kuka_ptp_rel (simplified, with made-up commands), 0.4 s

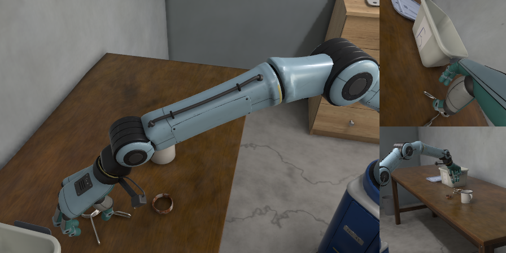R joints -75 40 11 54 -7 36 -9, 499 894 89, 21 -3 -98, 10 100 -1, 50, tips 18 22 148, 28 90 149, 7 90 149, -12 48 79, -26 46 71. Camera 15 902 741, 65 -38 -66, -51 -86 -1

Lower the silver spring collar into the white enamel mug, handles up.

PTP_REL {A1 0.10, A2 0.25, A3 -0.03, A4 -0.16, A5 0.93, A6 -0.13, A7 -1.38}
